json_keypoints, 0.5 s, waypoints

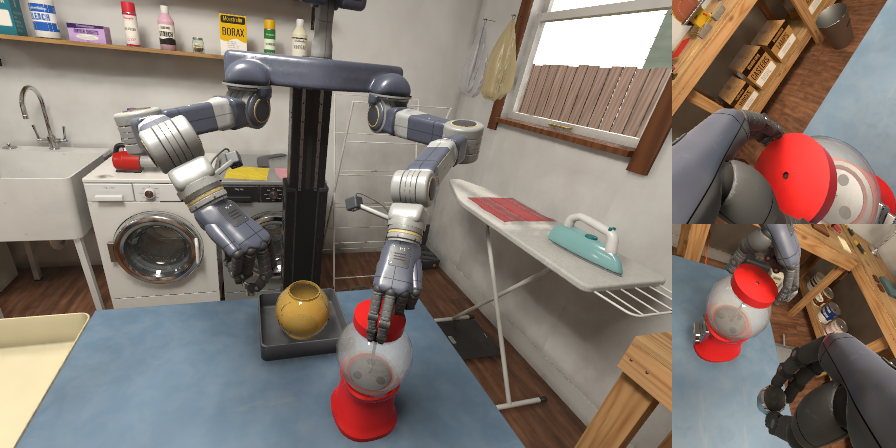R 644 -220 1134, 0 0 -100, 60 80 0, 18, tips 14 30 124, 24 66 125, 5 59 125, -10 43 56, -22 42 51. L 690 5 1070, 0 0 -100, -88 47 0, 84, tips 16 2 124, 24 -97 125, 6 -97 125, -10 -43 56, -22 -42 51. Base. Camera 1120 -219 1468, -87 25 -43, 24 97 9
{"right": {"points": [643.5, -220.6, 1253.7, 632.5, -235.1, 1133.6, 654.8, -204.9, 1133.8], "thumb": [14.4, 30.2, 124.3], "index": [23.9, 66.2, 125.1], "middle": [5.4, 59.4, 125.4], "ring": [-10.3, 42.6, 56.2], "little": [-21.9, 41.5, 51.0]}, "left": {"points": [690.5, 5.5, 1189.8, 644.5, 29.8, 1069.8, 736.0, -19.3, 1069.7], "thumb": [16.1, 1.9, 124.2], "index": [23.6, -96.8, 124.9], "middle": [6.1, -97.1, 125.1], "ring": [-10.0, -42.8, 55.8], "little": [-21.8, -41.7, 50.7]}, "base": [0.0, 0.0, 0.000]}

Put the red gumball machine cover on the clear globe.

{"right": {"points": [643.7, -220.1, 1253.5, 636.6, -228.7, 1133.5, 650.3, -210.7, 1133.6], "thumb": [17.2, 48.1, 119.0], "index": [21.7, 51.8, 120.7], "middle": [5.4, 55.4, 123.8], "ring": [-10.6, 42.1, 55.8], "little": [-21.3, 40.8, 51.2]}, "left": {"points": [689.5, 5.5, 1179.8, 651.1, 26.7, 1059.5, 729.4, -16.2, 1060.1], "thumb": [17.3, -23.5, 124.2], "index": [22.9, -82.7, 125.9], "middle": [5.9, -85.1, 124.9], "ring": [-10.2, -43.1, 55.7], "little": [-21.4, -41.7, 50.7]}}
